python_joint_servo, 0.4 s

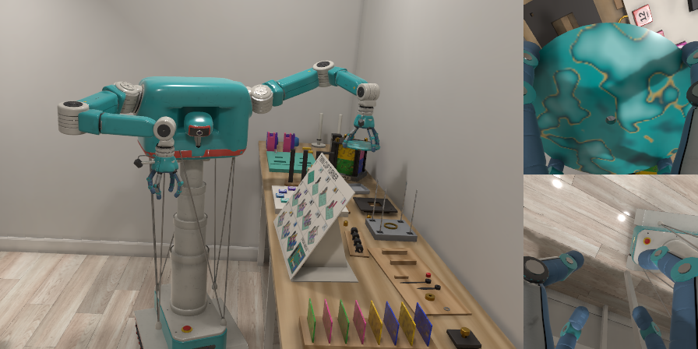R joints 71 55 -69 114 -96 87 112, 411 -194 126, 0 0 -100, -78 62 0, 67, tips 0 -40 123, 41 0 123, 0 40 123, -40 0 123. L joints 58 115 -67 98 -69 81 -90, 320 613 236, 0 0 -100, 4 -100 0, 126, tips 0 78 119, 78 0 120, 0 -78 119, -78 0 120. Torso joints 471. Base. Camera 1933 -500 665, -88 38 -29, 37 93 6
right.servo_j([1.243, 0.953, -1.204, 1.985, -1.678, 1.523, 1.946])
right.gripper.move(0.067)
right.move_thumb(0.000, -0.040, 0.123)
right.move_index(0.041, 0.000, 0.123)
right.move_middle(0.000, 0.040, 0.123)
right.move_ring(-0.040, 0.000, 0.123)
left.servo_j([1.012, 2.011, -1.166, 1.702, -1.210, 1.406, -1.575])
left.gripper.move(0.126)
left.move_thumb(0.000, 0.078, 0.119)
left.move_index(0.078, 0.000, 0.120)
left.move_middle(0.000, -0.078, 0.119)
left.move_ring(-0.078, 0.000, 0.120)
torso.move(0.471)
base.move(0.000, 0.000, 0.000)

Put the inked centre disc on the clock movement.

right.servo_j([1.242, 0.959, -1.202, 1.987, -1.676, 1.523, 1.942])
right.move_index(0.040, 0.000, 0.123)
left.servo_j([1.014, 2.006, -1.162, 1.699, -1.213, 1.412, -1.572])
left.move_thumb(0.000, 0.063, 0.124)
left.move_index(0.036, -0.001, 0.128)
left.move_middle(0.000, -0.045, 0.127)
left.move_ring(-0.037, -0.001, 0.128)
base.move(0.000, 0.000, 0.002)
